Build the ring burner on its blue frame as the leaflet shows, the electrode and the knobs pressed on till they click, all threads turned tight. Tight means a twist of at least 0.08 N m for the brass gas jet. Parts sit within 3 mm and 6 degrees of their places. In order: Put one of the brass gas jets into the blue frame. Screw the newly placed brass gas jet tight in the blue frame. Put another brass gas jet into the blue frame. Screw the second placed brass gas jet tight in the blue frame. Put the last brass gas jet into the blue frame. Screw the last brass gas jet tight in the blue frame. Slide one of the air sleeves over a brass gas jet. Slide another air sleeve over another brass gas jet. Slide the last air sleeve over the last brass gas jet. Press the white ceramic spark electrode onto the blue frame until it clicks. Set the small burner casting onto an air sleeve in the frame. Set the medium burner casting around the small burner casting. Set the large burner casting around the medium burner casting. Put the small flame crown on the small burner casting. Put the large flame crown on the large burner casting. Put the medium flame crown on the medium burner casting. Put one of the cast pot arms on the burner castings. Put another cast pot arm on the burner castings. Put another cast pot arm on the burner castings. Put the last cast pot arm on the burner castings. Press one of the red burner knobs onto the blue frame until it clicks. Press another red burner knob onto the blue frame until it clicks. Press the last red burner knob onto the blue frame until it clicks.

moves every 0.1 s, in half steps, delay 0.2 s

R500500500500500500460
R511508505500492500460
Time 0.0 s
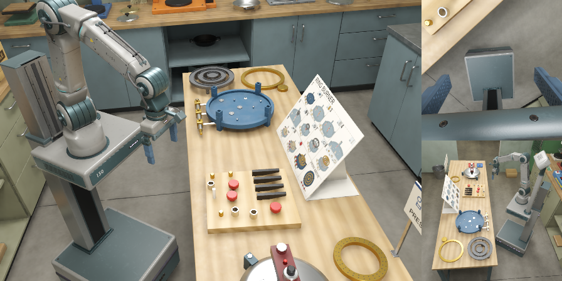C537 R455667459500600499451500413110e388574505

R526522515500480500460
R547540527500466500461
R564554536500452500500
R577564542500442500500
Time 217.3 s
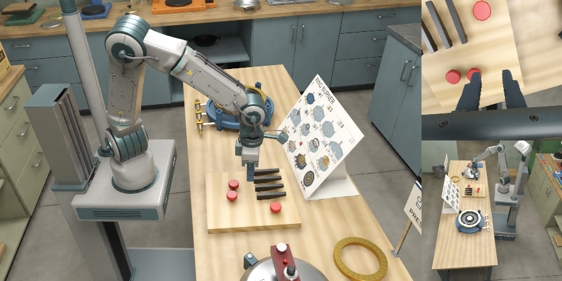C537 R523683447501600498486498401027e450576452

B508501527
R500500498 B506501520
B503501515
R498500498500502500500 B502501509
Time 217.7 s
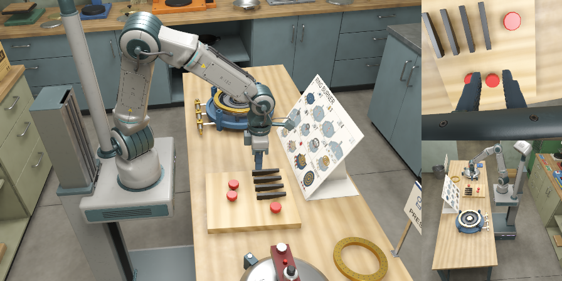C537 R530683459501600498497498400027e456576457

hold
hold
hold
hold
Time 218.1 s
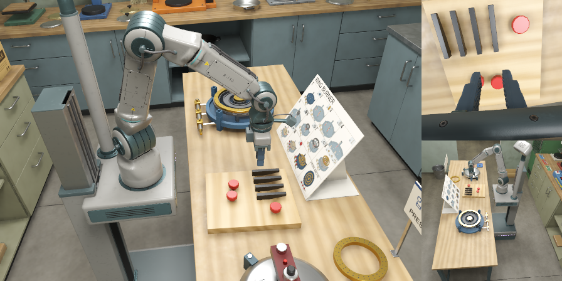C537 R531683462501600498499498400027e457576458

R518510484500492500507 B500500500
R539522464500482500500
R561538444500474500500
R575546430502466500500
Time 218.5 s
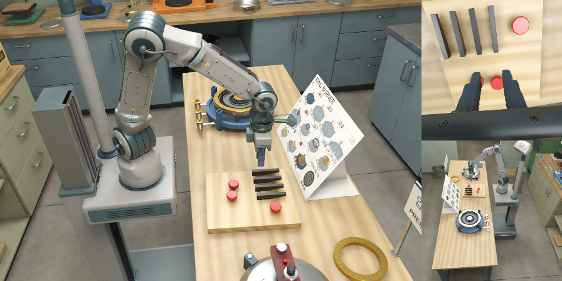C537 R532684461501600498501498400034e458577457

R586552421502460500500
R592554412500458500500
R592556412500458500500
R594556414500458500500e569594431
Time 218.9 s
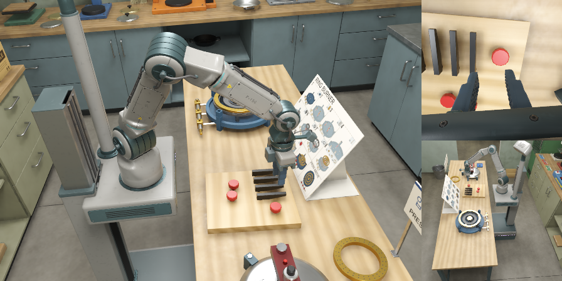C537 R547693447501600499524499403034e472587442

R594556414500458498500
R594554414500458498500
R590552418500458498500
R585548423500462498500
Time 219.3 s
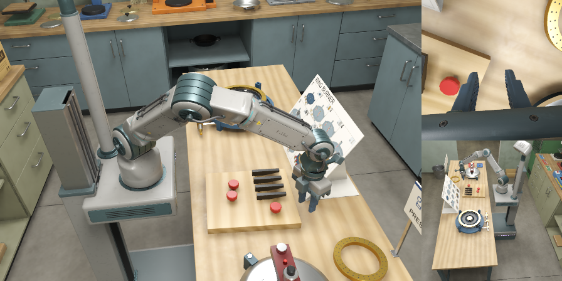C537 R566705429500600500552500415034e487606428

R568540437500470498500
R550528455498476500500
R528514475
R511504493500496498500
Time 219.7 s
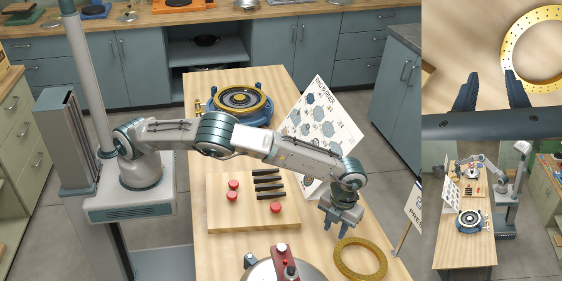C537 R582715413500600500573500431034e499628423

hold
hold
hold
R500500500
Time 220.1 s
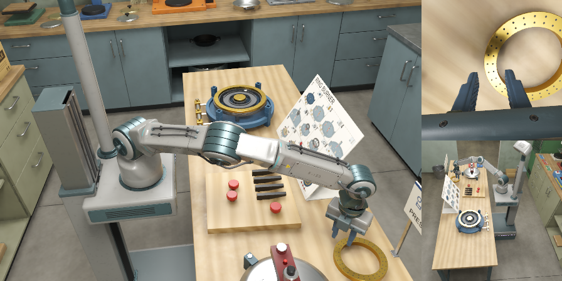C537 R586717410500600500577500436034e502633423

R500506500
R500516500
R500530502
R498540504498500500500
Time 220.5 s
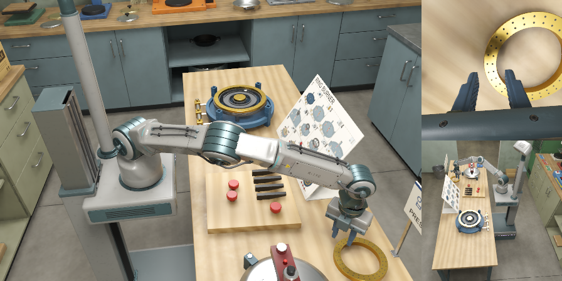C537 R586717409501600500576499436034e502633423

R498540504
R500532502
R500522498
R500512500
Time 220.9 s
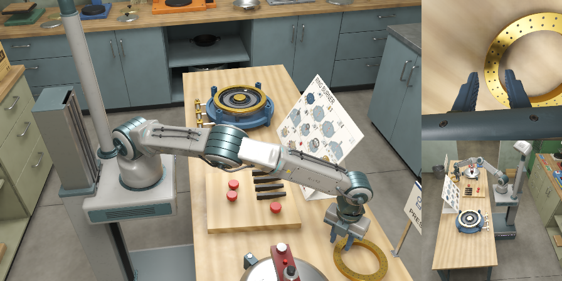C537 R586723410500600499576499436034e503636423

R500504500
hold
R500500500500500500466
hold
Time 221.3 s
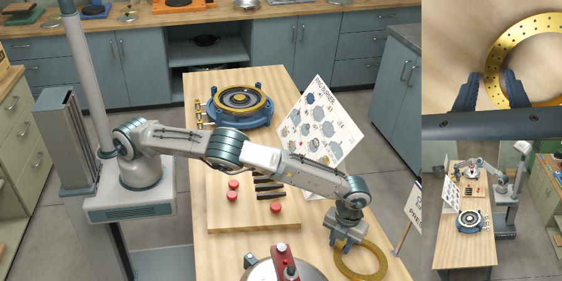C537 R586727410501600499576499435034e504638423

hold
hold
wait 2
R500482500
R500464500
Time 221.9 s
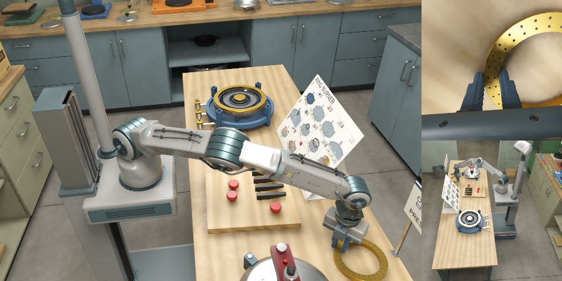C537 R586728410500600499576499435020e504638423

R499440506e488470497
R495424515e482456502
R487416533
R481414552
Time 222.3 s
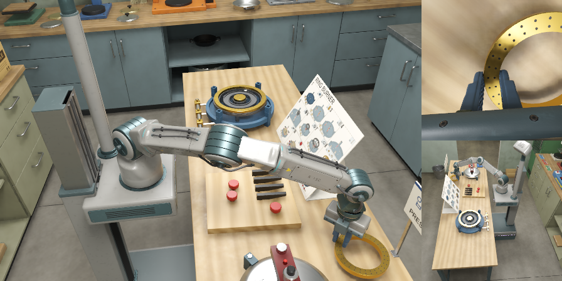C537 R585720411500600500576500435020e503635423

R475414569
R471414575
R470416579
R470416581
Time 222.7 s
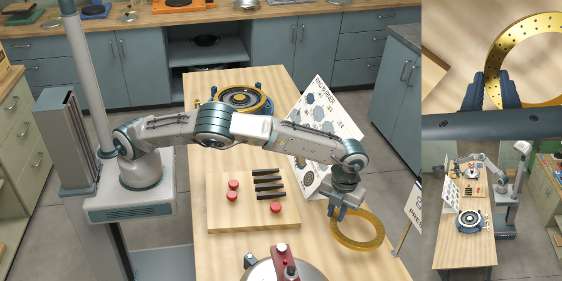C537 R581702422500600499576499435020e498621426

R472416581e467438531
R472416579
R471420575
R473426571
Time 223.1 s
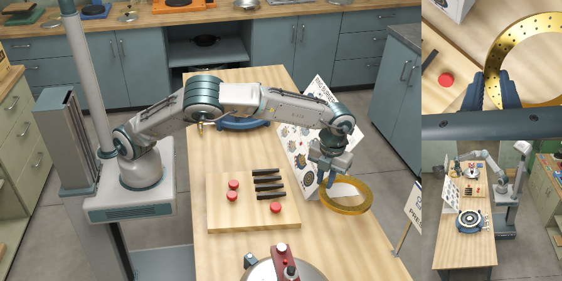C537 R575685439500600499576499435020e491606433

R478438559
R484452544
R491472529
R494488519
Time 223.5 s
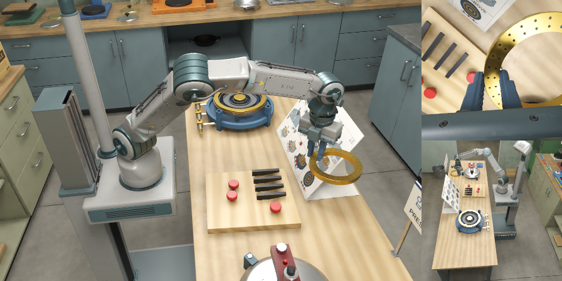C537 R570671453500600499576499435020e485597440

R490496523
R486496536
R484496542
R486498538
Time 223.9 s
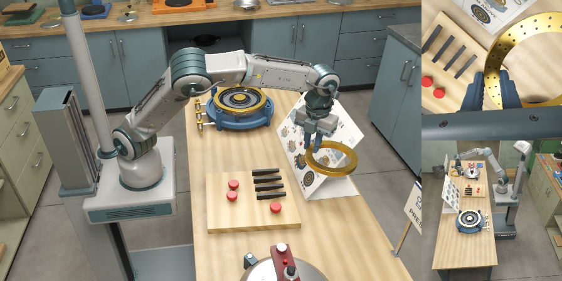C537 R568669458500600500576500435020e483594443

R491498527
R490498525
R486504540e497494508
R478510559
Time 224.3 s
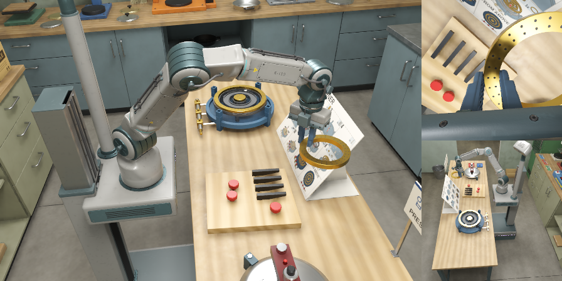C537 R566669466500600500576500435020e482592446

R470514579498498498500
R464516596
R461518607
R459520609
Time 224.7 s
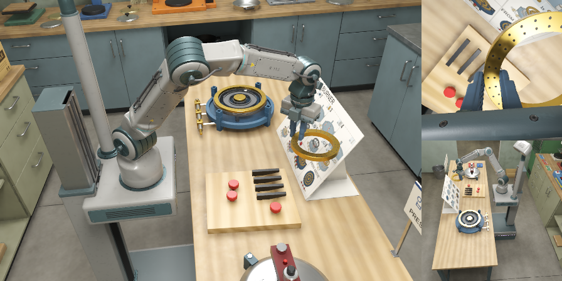C537 R561672479500600499577499436020e481590449

R459520611500500498500
R459520611e512498539
R459520609e516504541
R459522609
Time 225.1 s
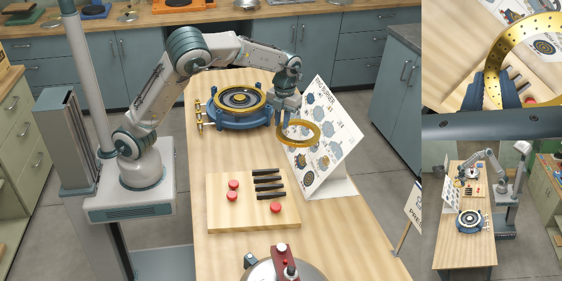C537 R552677503501600499577499436020e482587459

R459520611
R459520611
R459520609
R459520609
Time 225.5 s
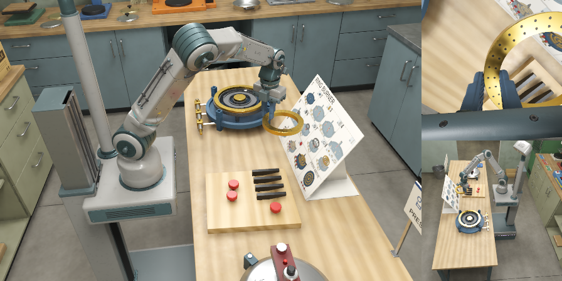C537 R544682526501600499577499436020e486588468

R459520609
R459520611e525524564
R459520609
R459522609
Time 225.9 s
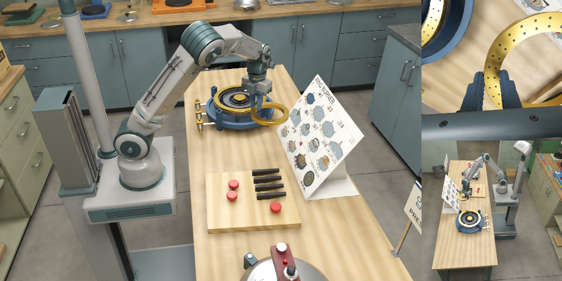C537 R536687549501600499577499436020e490591481

R459522609
R459520611
R459520609
R459520609
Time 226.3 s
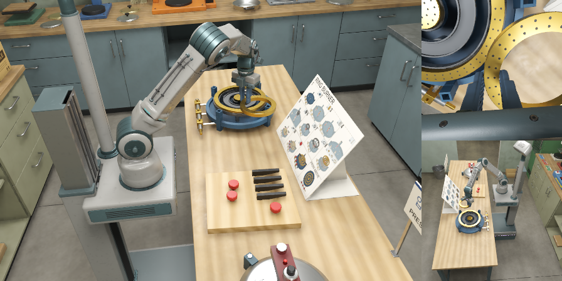C537 R527692572500600500577499436020e494598497

R459520607e502548582
R460520605e498552581
R465518594e490546575
R470514579
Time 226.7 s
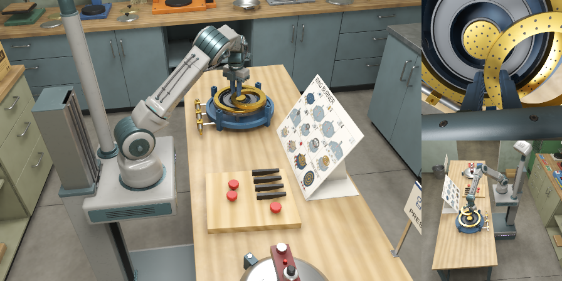C537 R519697595500600500577499436020e495607514

R478508559
R484506540
R492500521
R497498506
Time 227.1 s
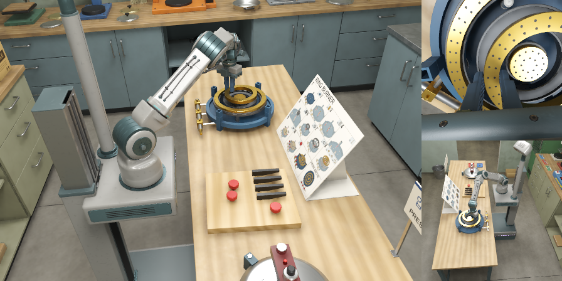C537 R513700611500600500577500436020e493616528

hold
hold
hold
R500506498
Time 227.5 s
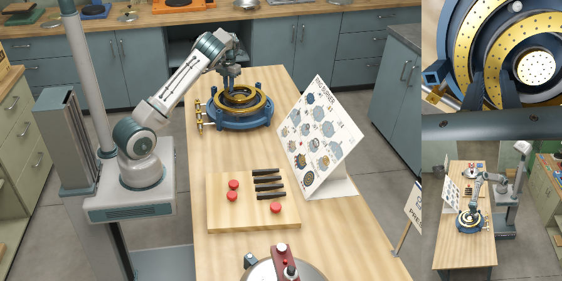C537 R513701613500600500577500436020e492617531

R502514498
R502520498
R502520498
R500518498
R500514498
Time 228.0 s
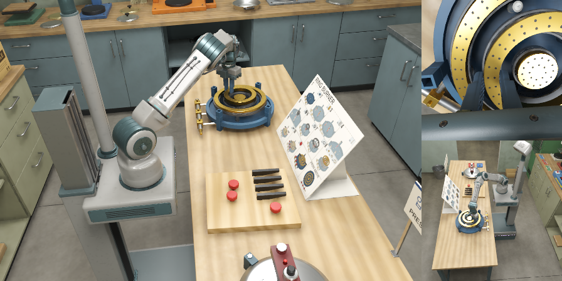C537 R513704613500600500577500436020e493618531

R500506498
hold
hold
R502498500
